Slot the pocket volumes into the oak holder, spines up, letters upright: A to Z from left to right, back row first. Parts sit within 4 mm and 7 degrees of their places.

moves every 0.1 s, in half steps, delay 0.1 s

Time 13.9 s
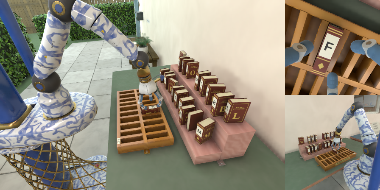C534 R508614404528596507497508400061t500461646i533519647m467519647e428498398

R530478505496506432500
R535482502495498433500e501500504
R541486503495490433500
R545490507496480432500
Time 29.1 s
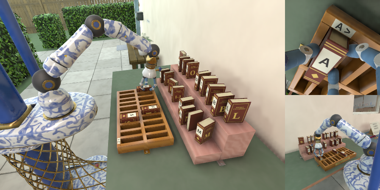C534 R502625462482598507512509401043t500471647i525516647m475516647e445524438

Rt500496499i503501499m497501499
Rt500495499i501501499
Rt500497500
R500498500t500499500i500501500
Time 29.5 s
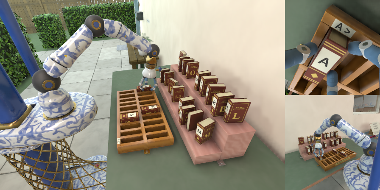C534 R502625462482598507512509401051t500466646i529516646m471516646e445524438

Rt500501500
R499496499t500499500m499501500
R499486499500502497500t500499500
R500476500502502493500
R500462500503504483500
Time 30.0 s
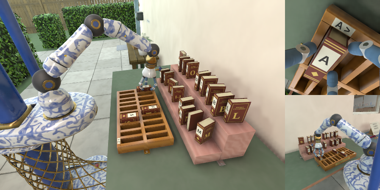C534 R502623462484598508511509401053t500465646i529517646m470517646e443521438

R499452501505506468500
R498450507507508452500
R502454514507508444500
R508464517506508436500
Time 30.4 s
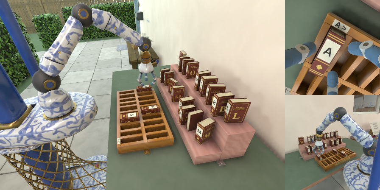C534 R503613463512598513509512401053t500465646i529517646m470517646e427507435

R512474522506506434500
R515482527505500432500
R518488530503496431500
R520494530505492432500
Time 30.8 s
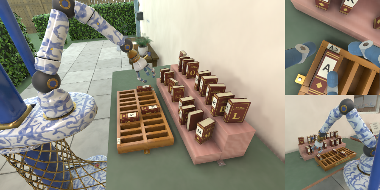C534 R507607468553583516512512401053t500465646i529517646m470517646e416502436

R523496530505488432500
R526502528505486432500e511558575
R526506528506484436500e525578581
R523510525507484446500e532584572
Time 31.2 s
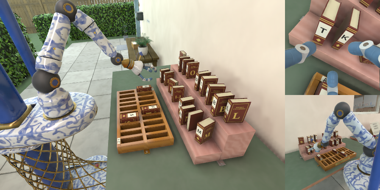C534 R513605476587542527527506404053t500465646i529517646m470517646e415513453

R522512518508486456500
R521512510505490470500
R517512506502494484500
R510508505
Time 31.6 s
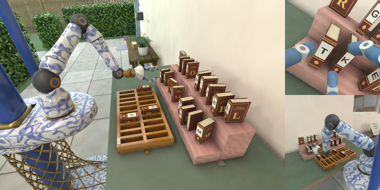C534 R517606479592517536536503407053t500465646i529517646m470517646e420524461

R504504502500500497500
hold
hold
R511508503
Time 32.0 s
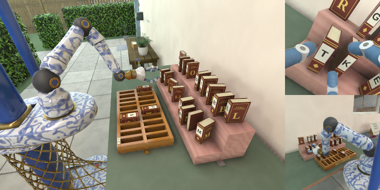C534 R518607480592514537537502407053t500465646i529517646m470517646e421527462

R525514506
R537520509
R539520512t500502500i498499500m502499500
R532518508t500508500i493496500m507496500
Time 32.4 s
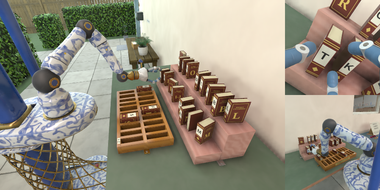C534 R523609481592514537537502407053t500465646i529517646m470517646e424531463

R518510505t500511500i490494500m510494500
R507504502t500506500i496498500m504497500
Rt500506498i492495497m508495497
R500500500t500514494i483489491m517490491
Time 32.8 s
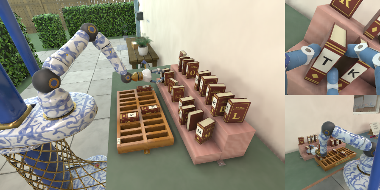C534 R528612483592514537537502407038t500472647i523514647m477514647e427534463

Rt500521489i475484484m526484484
Rt500521490i479485487m520486487
Rt500524490i484485489m515486490
Ri489486492
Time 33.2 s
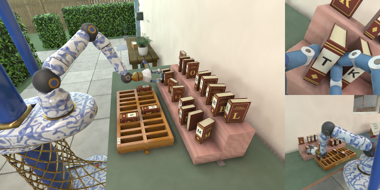C534 R528612483592514537537502407020t500473646i507512640m493512640e427534463

R493496498e493498504
R483490494e486490502
R465480489e479476498
R445470480501500501500t500522490i491486492m509487493e468458492
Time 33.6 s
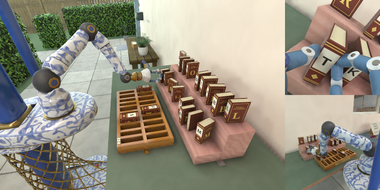C534 R525611482592514537537502407020t500474646i506512641m493512641e425532463

R429458463498504510500e451424472
R419452444495508524500t500521491i492487493m508487494e441394443
R426454422493514537500i493487493m507488494e439376406
R439460404492516546500t500520491e443378375
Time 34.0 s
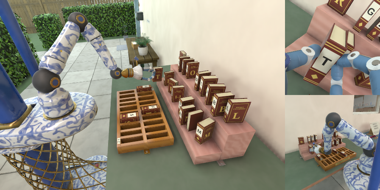C534 R512603474591523534534503406020t500473646i506512641m493512641e416517457

R449468394493516554500i494488494m506488494e447394357
R455472388494516555500
R461476386494512555500
R468480387496510554500
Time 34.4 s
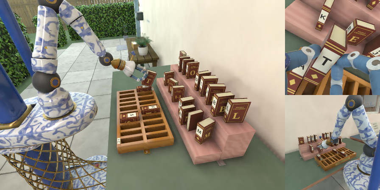C534 R499597448577560520519509402020t500473646i506512641m493512641e403492420

R477486412497506541500
R487492440498504527500
R493494452497502520500
R494494456497502520500
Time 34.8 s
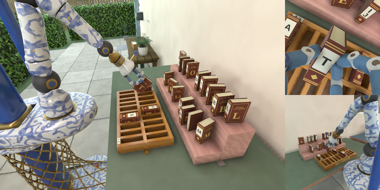C534 R494595432560578516513510401020t500473646i506512641m493512641e400489406

R493494457499502520500
R490496443499500525500
R484496410496498540500
R482498385494498549500e538506494
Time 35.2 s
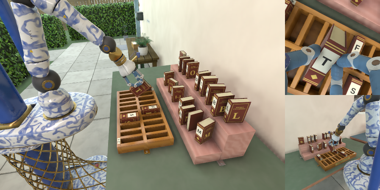C534 R491594418543589514510511401020t500473646i506512641m493512641e400489402

R484504378494496552500e565514496
R485516379493494554500
R486530384490492553500
R489544401490492545500
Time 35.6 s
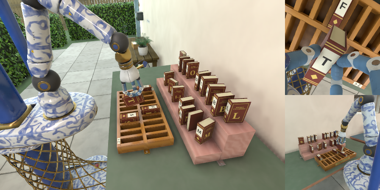C534 R486597392505599511510510401020t500473646i506512641m493512641e418494402

R492562428493494531500
R496564457495498515500
R498548483497500506500
R499526496
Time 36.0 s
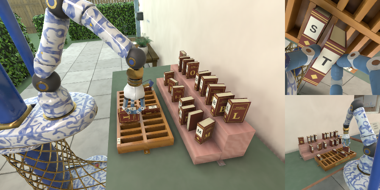C534 R484609379485599507512509401020t500473646i506512641m493512641e433501401

R499510499
hold
hold
hold
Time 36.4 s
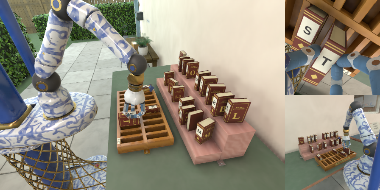C534 R484611378485599506512508401020t500473646i506512641m493512641e433501401

R500508500497500497500
R501518499497498494500
R501520499
R499522499
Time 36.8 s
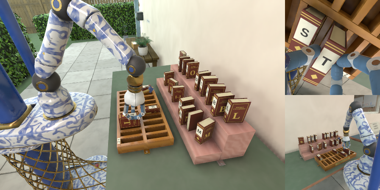C534 R484615378488599505513507401020t500473646i506512641m493512641e434502401

R499532499
R500540500t500515494i496491496m505493496
R500534500t500505498i499497499m502497499
R500524500t500499500i501500500m499500500
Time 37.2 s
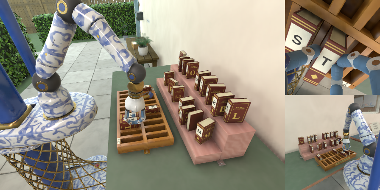C534 R484622378487599505513507401020t500473646i506512641m494512641e437504401

R500514500t500499500i501501500m499500500
R500504500t500499500i501501500m498501500
hold
hold
Rt500499499i502501500m498501500
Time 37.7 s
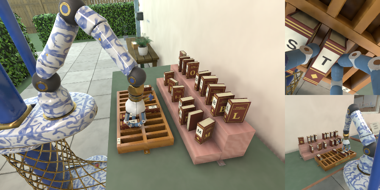C534 R484624378488599505513507401025t500470647i508513641m491513641e439506401

Rt500496500i511503503m490502503
Ri514502504m487502504
Rt500499500i514501504m487501504
Ri509500502m491501502
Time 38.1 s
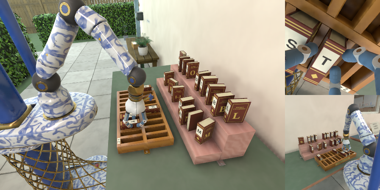C534 R484624378488599505513507401037t500468647i518515645m481515644e439506401

R500498500i505500501m495500501
R500494500501502499500t500497500i506502501m494502501
R500484500502504496500t500496500i505502501m495502501
R499474499500510492500t500498500
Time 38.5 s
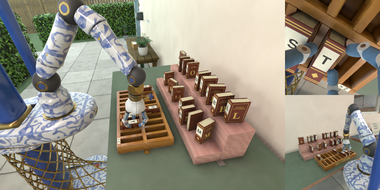C534 R484622378489599506512507401050t500466646i528516646m472516646e438504400

R503460497501524480500i502501500
R513446496499538467500
R530440491496548455500
R548440487490554446500
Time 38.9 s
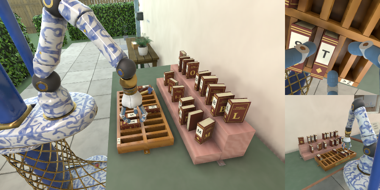C534 R487613377509599506491506401052t500465646i529517647m471517647e428498400

R568444482485550443500
R581448478480540444500
R594450477476526446500
R601452476473512446500
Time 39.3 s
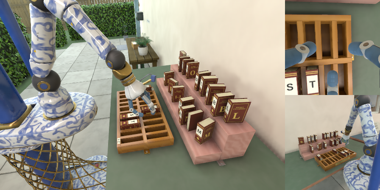C534 R504601373548586485461506408053t500465646i529517647m471517647e416493403

R601458473473498448500
R600462472476486451500e537516446
R600464472479474448500e546524429
R603466475483462447500e557534418
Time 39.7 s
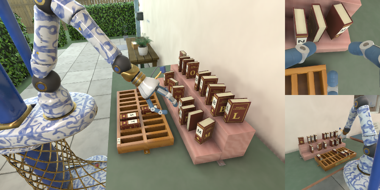C534 R527590366577559475466504406053t500465646i530517647m471517647e422495399

R601472476487454449500e563548407
R594480477490450449500
R577488479496452455500
R561494483500456462500
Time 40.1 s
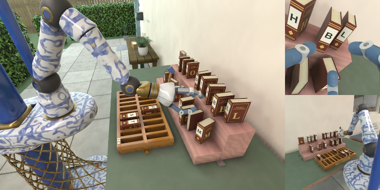C534 R548583362597524500499502400053t500465646i530517647m471517647e435505380

R544500488501468472500
R527506494502480484500
R514506498
R504504499500498497500
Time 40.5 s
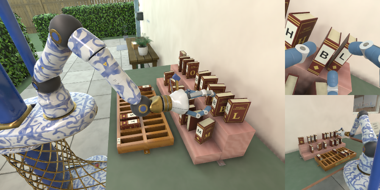C534 R557583361598508520520501402053t500465646i530517647m471517647e443518367

hold
R500500500
hold
R511504500
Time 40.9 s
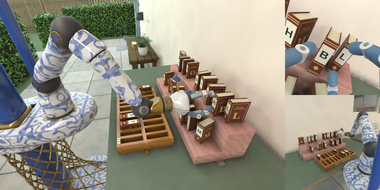C534 R557583361598507520520501402053t500465646i530517647m471517647e444519367

R524512502500498500500
R535518502
R541522503t500501500i499499500m501499500
R534518504t500507500i494496500m506496500
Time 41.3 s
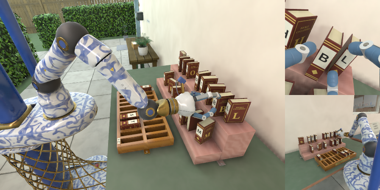C534 R564587361597507521521501402052t500465646i529517647m471517647e448525366

R521512502t500512500i490494500m510494500
R510504499t500511500i491495500m509495500
R503502500t500504498i494497497m506496497
Rt500512494i486490492m515490491
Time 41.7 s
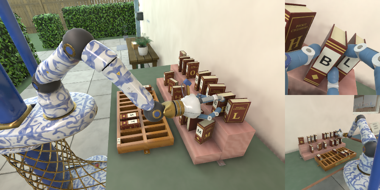C534 R567588361597507521521501402036t500473647i521514647m479514647e450527366

Rt500520490i478485486m523484485
Rt500522489
Rt500525488i487485491m512484491
Ri494484495m505483495
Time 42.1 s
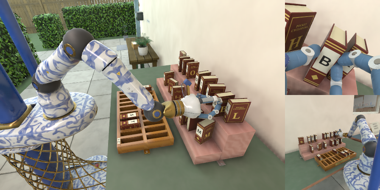C534 R567588362598507521521501402021t500473646i508512641m493512641e450527366

R494496500t500523489i496483495m503482495
R487492498i497483494
R472482499498502504500t500524489i498482494m502481494
R456472503498506513500
